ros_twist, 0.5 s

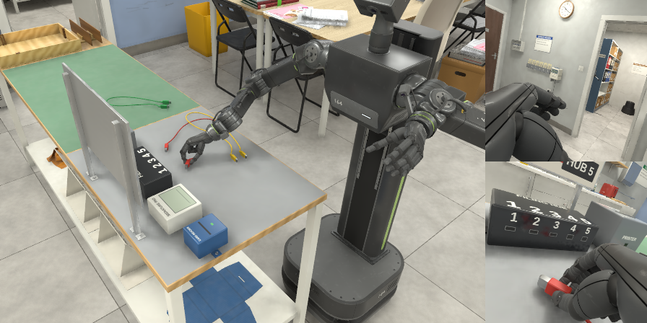R 548 -332 16, 42 15 -90, 73 -64 24, 7, tips 17 40 102, 17 60 106, 3 58 104, -8 32 49, -18 31 46. L 487 339 397, 81 -35 -46, -52 -79 -32, 81, tips 13 10 103, 18 -89 104, 3 -89 105, -11 -90 102, -24 -88 86. Base. Camera 1155 724 912, -50 -63 -60, -79 62 1

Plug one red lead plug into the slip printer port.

right_twist: {linear: {x: 0.006, y: 0.047, z: 0.071}, angular: {x: 0.55, y: 0.19, z: -0.03}}
right_gripper: {position: 0.000}
right_thumb: {thumb_x: 0.000, thumb_y: 0.000, thumb_z: 0.000}
right_index: {index_x: 0.000, index_y: 0.000, index_z: 0.000}
right_middle: {middle_x: 0.000, middle_y: 0.000, middle_z: 0.000}
right_ring: {ring_x: 0.000, ring_y: 0.000, ring_z: 0.000}
right_little: {little_x: 0.000, little_y: 0.000, little_z: 0.000}
left_twist: {linear: {x: 0.000, y: 0.000, z: 0.000}, angular: {x: 0.00, y: 0.00, z: 0.00}}
left_gripper: {position: 0.081}
left_thumb: {thumb_x: 0.000, thumb_y: 0.000, thumb_z: 0.000}
left_index: {index_x: 0.000, index_y: 0.000, index_z: 0.000}
left_middle: {middle_x: 0.000, middle_y: 0.000, middle_z: 0.000}
left_ring: {ring_x: 0.000, ring_y: 0.000, ring_z: 0.000}
left_little: {little_x: 0.000, little_y: 0.000, little_z: 0.000}
cmd_vel: {linear: {x: 0.000, y: 0.000}, angular: {z: 0.000}}
